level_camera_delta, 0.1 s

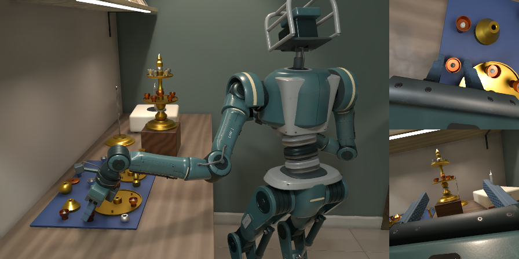R 227 365 1467, -91 -38 17, 18 -1 98, 110. L -317 542 851, -50 87 4, 8 0 100, 38. Base. Camera 577, 0 31 95, 100 0 0

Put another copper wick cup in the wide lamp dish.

L500500500500500500484 B500500500
